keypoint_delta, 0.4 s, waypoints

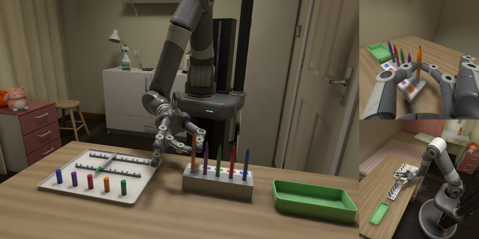R 41 284 605, 43 25 -87, -89 -1 -45, 6, tips 0 -17 175, 30 107 171, 0 13 177, -30 108 170. Camera 406, 1 32 95, 100 -2 0

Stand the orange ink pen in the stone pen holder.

R500507501495501496506501502t500510497i500500500m500485494r500500500
